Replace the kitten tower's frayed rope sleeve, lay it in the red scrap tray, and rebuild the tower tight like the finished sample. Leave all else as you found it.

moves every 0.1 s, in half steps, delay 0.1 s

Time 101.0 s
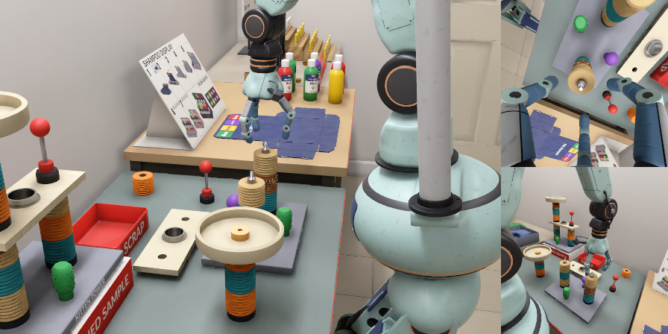C524 R508618567500600500402500519081t500448647i541524646m459523646e552486540

Ri501500500
R500500500
R500502500
R500518496
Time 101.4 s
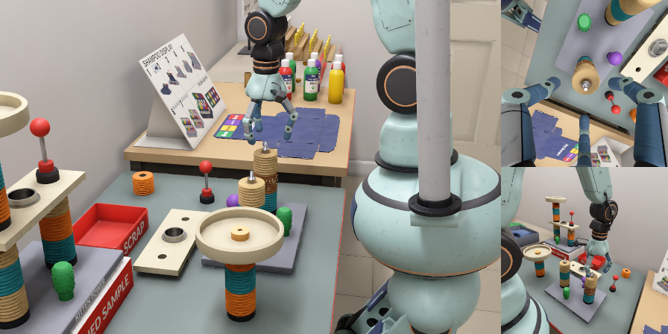C524 R509618568500600500402500519081t500451647i542524646m458524646e552486540

R499534493
R498546495
R500552496
R501546498
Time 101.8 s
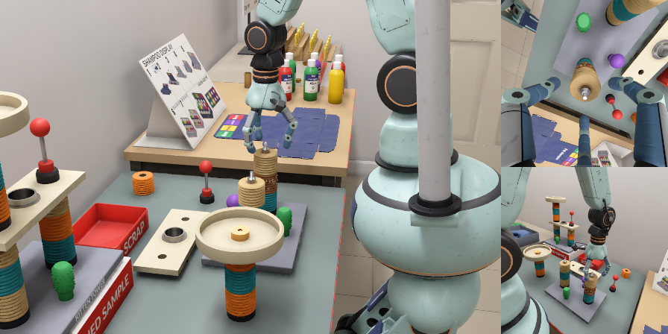C524 R509625567500600500402500519081t500451647i542524646m458524646e547489543

R500536500
R500520500
hold
hold
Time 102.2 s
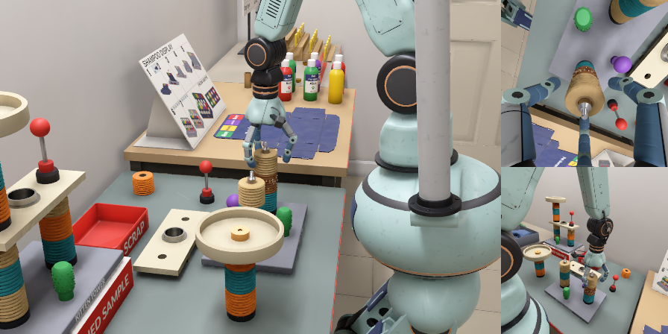C524 R509633567500600500402500519081t500451647i542524646m458524646e540492547

Rt500506500i495497500m505497500
Rt500512500i490494500m511494500
Rt500512500i490494500
Rt500512500i490494500m511494500
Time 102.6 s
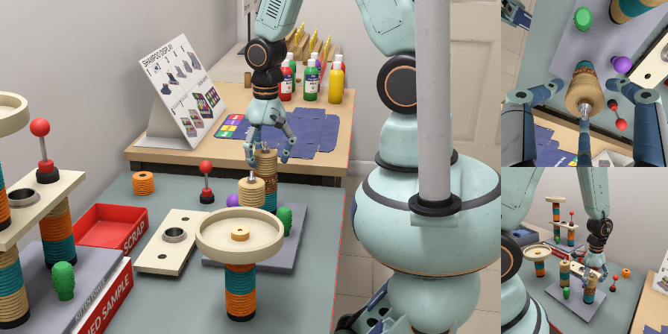C524 R509633567500600500402500519067t500459647i536521647m464521647e541492547

Rt500512500i490494500m510494500
Rt500512500i490494500m510494500
Rt500502499i498499499m502499499
Rt500505497i493496497m506496497
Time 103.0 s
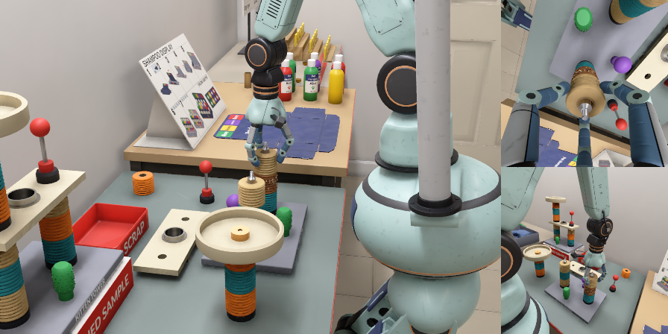C524 R509632567500600500402500519051t500467648i530517648m471517648e541492547

Rt500509496i489493495m511494495
Rt500511496i488493495m512493495
Rm512494496
Rt500510497i489493496
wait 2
R498474499
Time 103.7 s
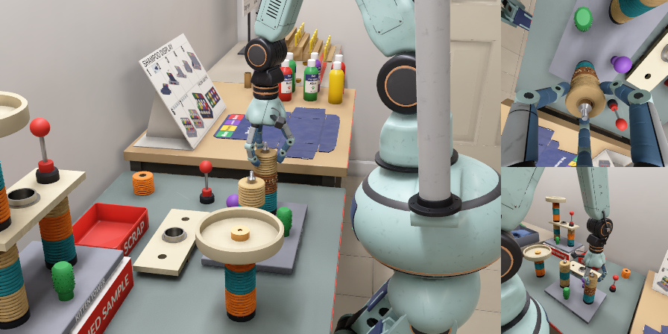C524 R509633567500600500402500519050t500467646i529517646m472516646e540492547

R498446499
R498422499
R497410497
R493412477
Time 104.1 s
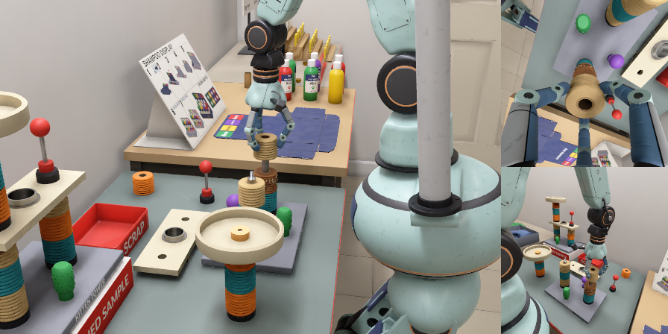C524 R509620566500600500402500519050t500467646i529516646m472516646e549488542

R488428453
R484454425
R482484409
R479498401
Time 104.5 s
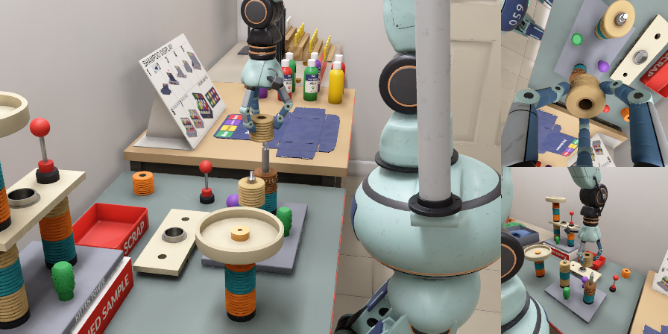C524 R506607554500600501402500519050t500467646i529516646m472516646e562483533

R477500400
R480500403
R482502409
R486510430
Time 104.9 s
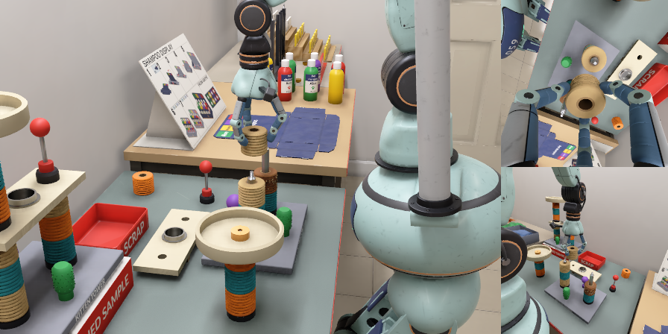C524 R502607534500600501402500519050t500467646i529516646m472516646e562483531

R488514453
R493510477
R499504493
hold
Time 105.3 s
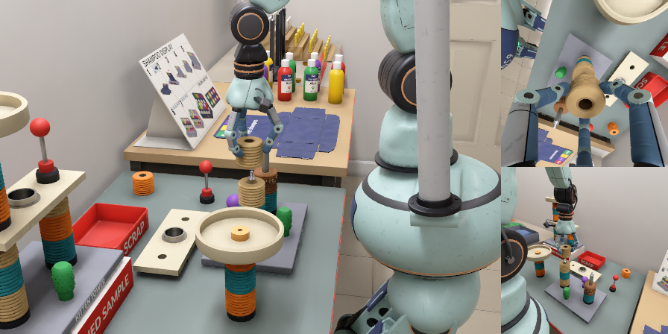C524 R500609525500600500402500519050t500467646i529516646m472516646e558483530

hold
R503516499
R506532501
R504538500
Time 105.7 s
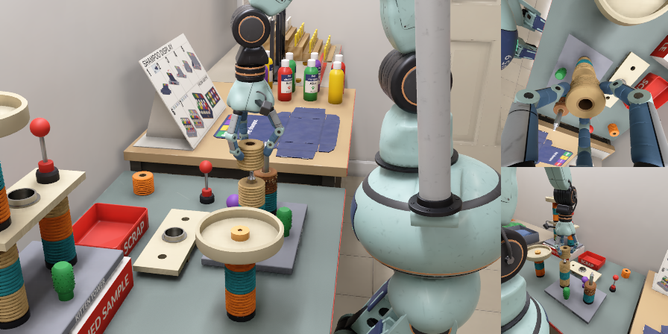C524 R501612525500600500402500519050t500467646i529516646m472516646e557484530

R503538499
R502532501
R500522500
R500510500
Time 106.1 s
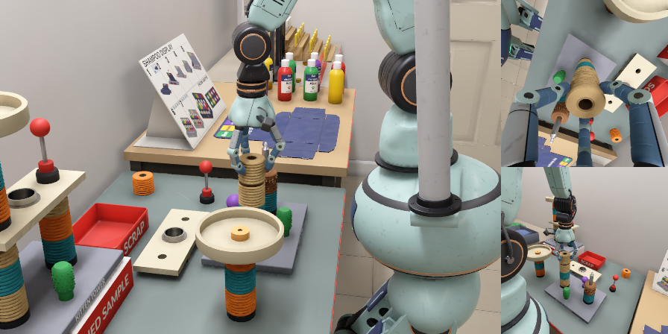C524 R501619525500600500402500519050t500467646i529516646m472516646e551486530

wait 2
R500500500t500508498i491495498m508496498
Rt500503499i497498499m503498499
Rt500499500i501500500m499501500
Rt500497500i503501500m497502500
Rt500495500i504502500m496502500
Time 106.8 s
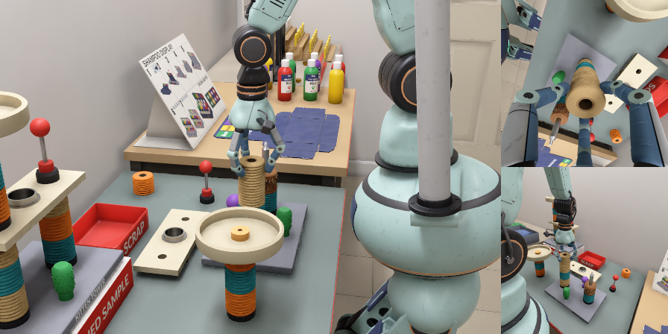C524 R501620525500600500402500519052t500466646i530517646m471516646e549486530

Rt500484500i513508500m486508500
Rt500487500i511507500m488507500
Ri508505500m491505500
Rm497502500
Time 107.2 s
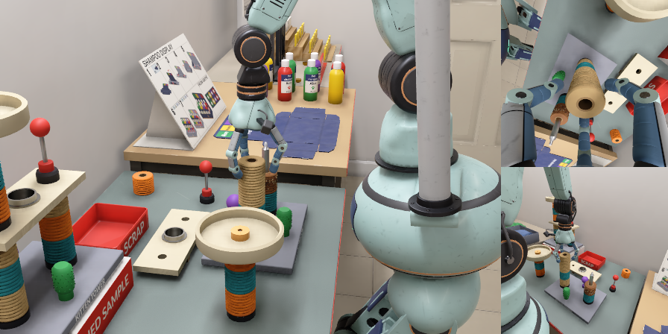C524 R501620525500600500402500519076t500453647i540523647m461522647e549486530

hold
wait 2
R501478503
R502454510
R508450536
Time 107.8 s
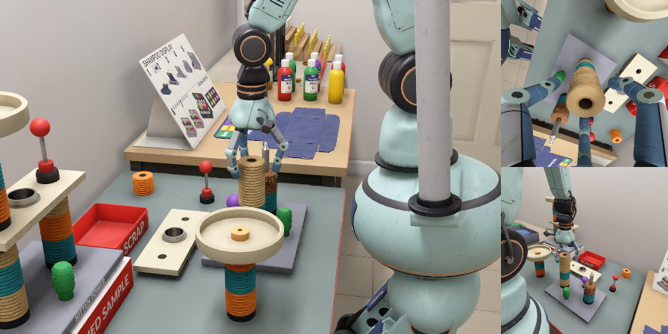C524 R501619525500600500402500519081t500451647i542524646m458524647e551485530

R512460565
R514478585
R517494593
R519506594
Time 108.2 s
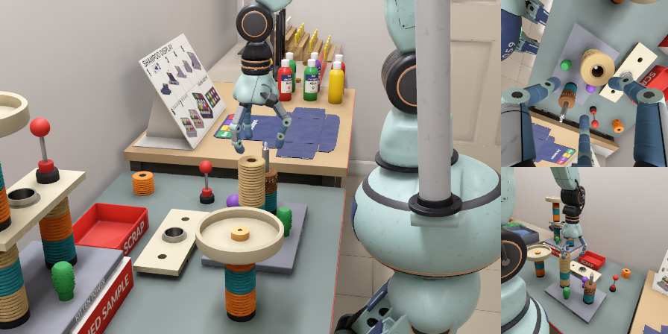C524 R503610537500600499402500519081t500451647i542524646m458524647e561483531

R519516594
R517524589
R516528582
R513530563
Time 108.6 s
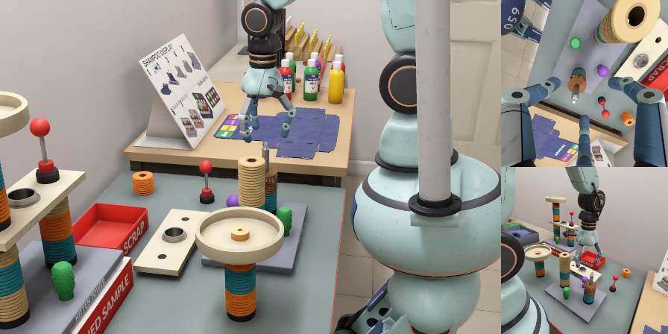C524 R507613557500600499402500519081t500451647i542524646m458524647e558484535

R508528541
R503518519
hold
hold
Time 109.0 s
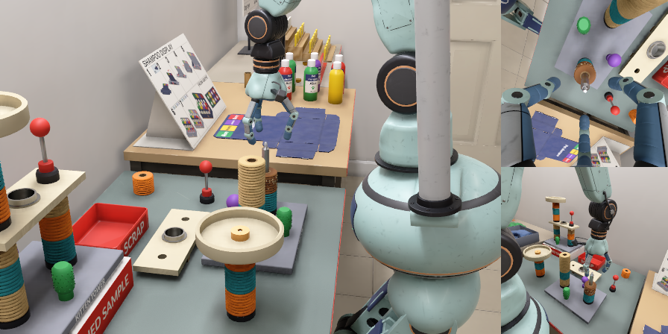C524 R509618567500600499402500519081t500451647i542524646m458524647e553486540

hold
R500524500
R499550497
R498564499
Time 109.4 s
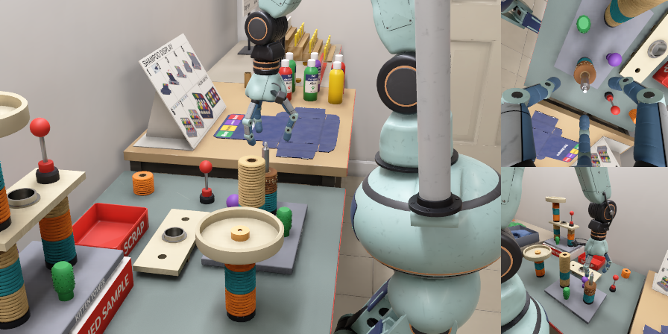C524 R509620567500600500402500519081t500451647i542524646m458524647e551487541

R500568500
R503572499
R501570498
R500560500
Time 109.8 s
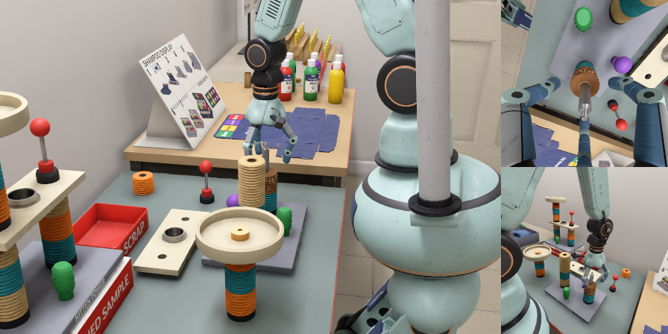C524 R509635567501600500402501519081t500451647i542524646m458524647e539493548

R500548500
R500528500
hold
hold
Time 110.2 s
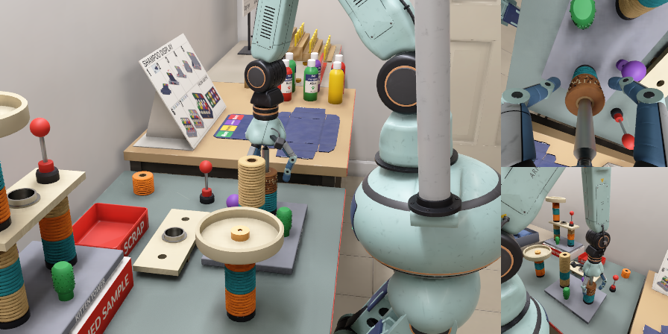C524 R509645567500600500402500519081t500451647i542524646m458524647e530500553

Rt500506500i495497500m505497500
Rt500512500i489494500m511494500
Rt500512500
Rt500512500i490494500m511494500
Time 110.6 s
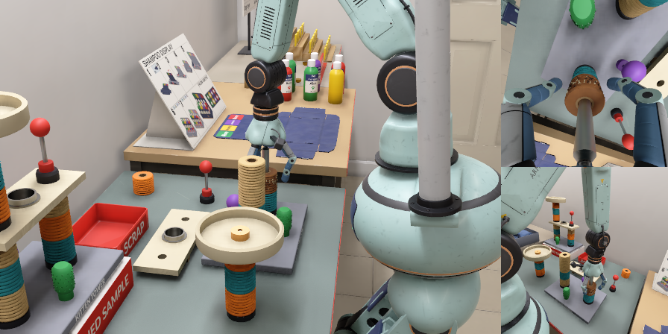C524 R509645567500600500402500519072t500456647i539522646m462522647e530500553

Rt500512500i490494500m511494500
Rt500512500i490494500m511494500
Rt500502499i498499499m502499499
Rt500505497i493496497m507496497
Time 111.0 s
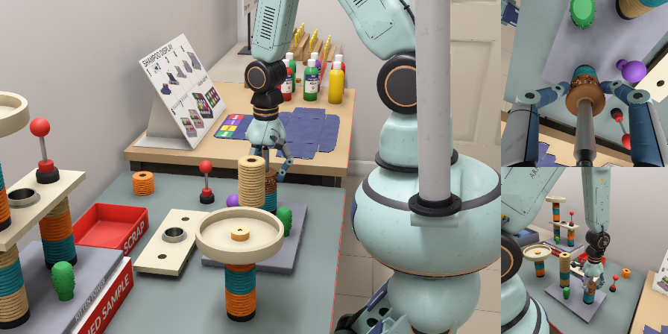C524 R509645567500600500402500519051t500467648i530517647m471517648e530500553

Rt500509496i488493495m511493495
Rm512493495
hold
hold
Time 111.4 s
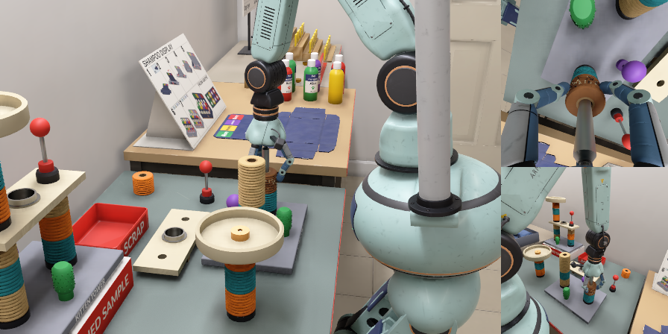C524 R509645567500600500402500519050t500467646i529516646m471516646e530500553

R500472500
R500442500
R500416500
R499402502
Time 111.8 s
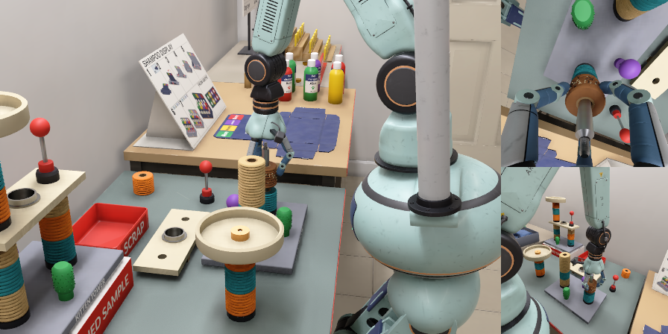C524 R509639567500600500402500519050t500467647i529516646m472516646e535496550

R497392501
R494394499
R473406492500504500500
R446428484500508500500
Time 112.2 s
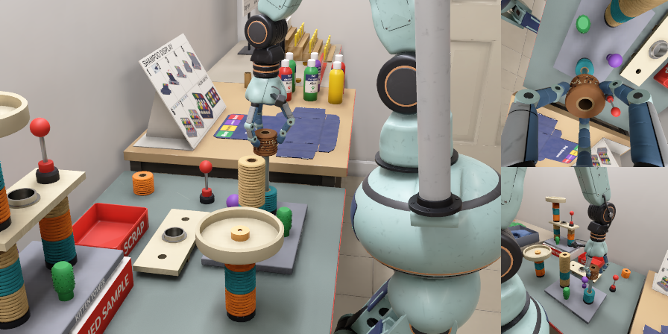C524 R509618566500600500402500519050t500467647i529516646m472516646e553486540

R421470475498510499500
R406508471498512499500
R402532469500512500500
R402540469500514500500
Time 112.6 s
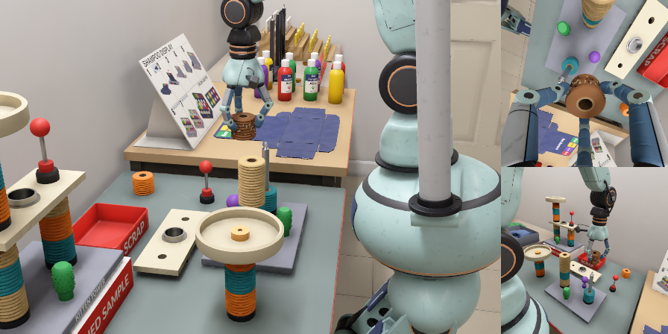C524 R493609562501600500403501526050t500467646i529516646m472516646e550487538

R406542471499514502500
R406544471499514502500
R406546471499514502500
R406544471501512503500
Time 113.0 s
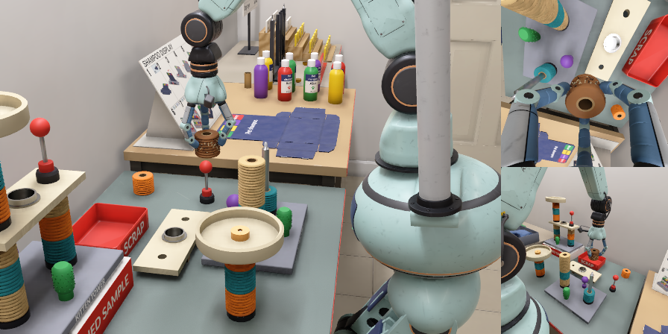C524 R473618555501600500407501536050t500467646i529516646m472516646e532495540

R404544470501512503500
R404546470499514502500
R408544471499514502500
R406544471499514502500
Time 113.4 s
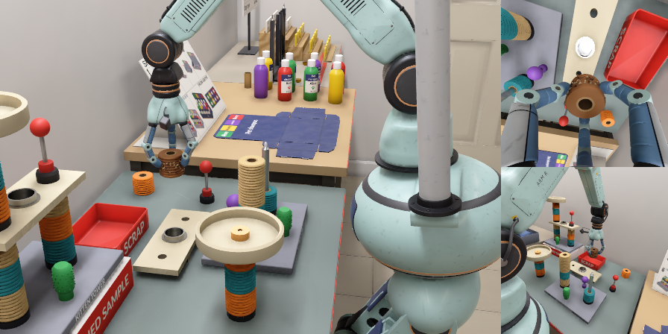C524 R452627549501600500411501545050t500467646i529516646m472516646e516508539

R406544471501512503500
R406546471501512503500
R409544472499512502500
R413542474499512502500
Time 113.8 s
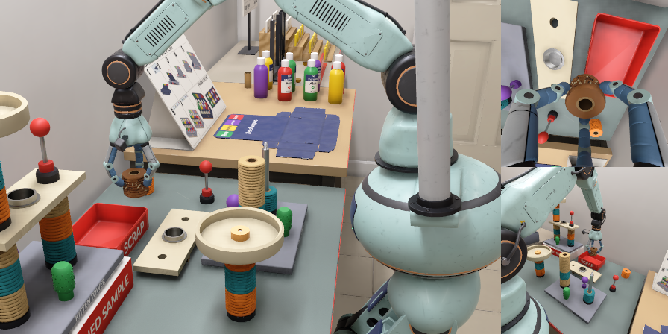C524 R432636542501600500415501553050t500467646i529516646m472516646e502524536

R432536480499510502500
R454530486501508503500
R476518494
hold
